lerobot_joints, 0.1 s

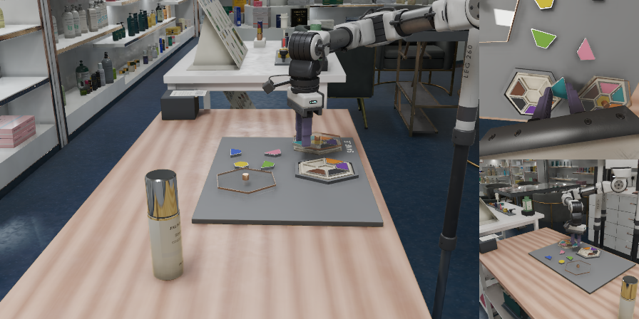R joints 89 77 -96 119 -105 91 41, 609 -195 70, 0 -1 -100, -17 -98 0, 27. Torso joints 632. Base. Camera 1259 870 479, -39 -86 -35, -91 42 -2
{"j1.pos": 88.9, "j2.pos": 77.0, "j3.pos": -96.0, "j4.pos": 119.2, "j5.pos": -104.5, "j6.pos": 91.3, "j7.pos": 40.8, "grip.pos": 24, "t1.pos": 631.7, "forward.pos": 0.0, "left.pos": 0.0, "turn_left.pos": 0.0}

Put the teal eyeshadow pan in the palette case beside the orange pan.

{"j1.pos": 88.2, "j2.pos": 76.4, "j3.pos": -97.8, "j4.pos": 123.8, "j5.pos": -105.6, "j6.pos": 91.2, "j7.pos": 37.6, "grip.pos": 22, "t1.pos": 630.4, "forward.pos": -0.2, "left.pos": 0.0, "turn_left.pos": 0.0}
